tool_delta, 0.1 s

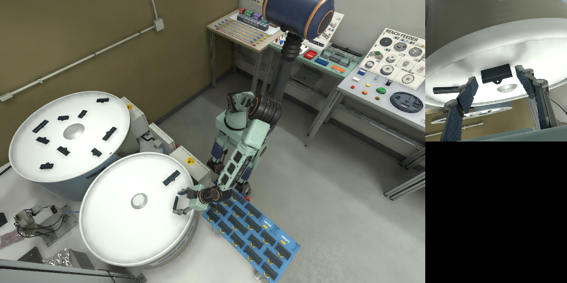R -185 975 328, -70 70 11, -15 0 -99, 79. Base. Camera 1011, -2 82 57, 100 3 0

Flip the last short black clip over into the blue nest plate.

R502500502 B500500500
